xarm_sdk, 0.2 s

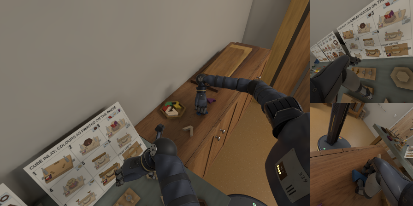R 300 -551 826, 0 2 -100, 1 100 2, 13, tips 17 27 107, 17 66 108, 6 44 74, -10 40 66, -21 39 60. L 610 7 1055, 0 0 -100, -100 0 0, 96, tips 15 12 123, 21 -106 124, 4 -106 125, -13 -107 122, -28 -104 102. Camera 472 272 1651, 13 -74 -66, -99 -10 -8
right.set_servo_cartesian([299.9, -551.2, 825.9, 179.1, 0.1, 179.3])
right.set_gripper_position(112)
right.move_thumb(17.3, 27.3, 106.8)
right.move_index(17.5, 66.0, 107.9)
right.move_middle(6.4, 43.9, 74.3)
right.move_ring(-9.8, 40.3, 66.2)
right.move_little(-21.3, 39.2, 59.8)
left.set_servo_cartesian([610.4, 6.9, 1055.2, -180.0, 0.0, -90.0])
left.set_gripper_position(850)
left.move_thumb(15.1, 12.0, 123.1)
left.move_index(21.1, -105.7, 124.2)
left.move_middle(4.0, -106.2, 125.3)
left.move_ring(-12.5, -106.9, 121.6)
left.move_little(-28.1, -104.4, 102.2)

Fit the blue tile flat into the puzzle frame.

right.set_servo_cartesian([299.9, -551.2, 826.0, 179.1, 0.1, 179.3])
right.set_gripper_position(49)
right.move_thumb(17.3, 32.3, 106.8)
right.move_index(17.5, 61.0, 107.9)
right.move_middle(6.6, 44.0, 73.9)
right.move_ring(-9.8, 40.4, 66.5)
right.move_little(-21.6, 39.5, 59.1)
left.set_servo_cartesian([610.4, 6.8, 1055.1, -180.0, 0.0, -90.0])
